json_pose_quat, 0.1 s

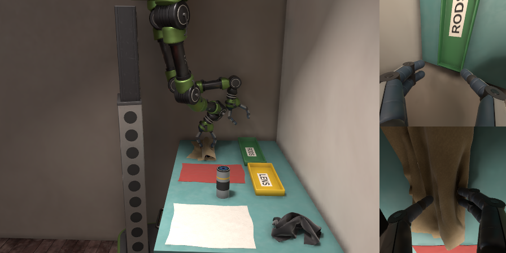R 319 95 833, 0 0 -100, 97 -23 0, 46, tips 0 -26 144, 12 37 145, -12 37 145. L 554 139 967, 48 -12 -87, -84 22 -50, 69, tips 0 44 145, 12 -42 146, -12 -43 146. Base. Camera -136 -1674 1491, 19 94 -28, 98 -20 -1
{"right": {"position": [0.319, 0.095, 0.833], "rotation": [0.000, 0.785, 0.619, 0.001], "gripper": 0.046, "thumb": [0.000, -0.026, 0.144], "index": [0.012, 0.037, 0.145], "middle": [-0.012, 0.037, 0.145]}, "left": {"position": [0.554, 0.139, 0.967], "rotation": [0.160, -0.592, 0.764, -0.202], "gripper": 0.069, "thumb": [0.000, 0.044, 0.145], "index": [0.012, -0.042, 0.146], "middle": [-0.012, -0.043, 0.146]}, "base": [0.000, 0.000, 0.000]}

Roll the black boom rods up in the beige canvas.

{"right": {"position": [0.318, 0.096, 0.832], "rotation": [-0.002, 0.785, 0.620, -0.001], "gripper": 0.022, "thumb": [0.000, -0.021, 0.143], "index": [0.012, 0.027, 0.145], "middle": [-0.012, 0.027, 0.145]}, "left": {"index": [0.012, -0.043, 0.146]}}
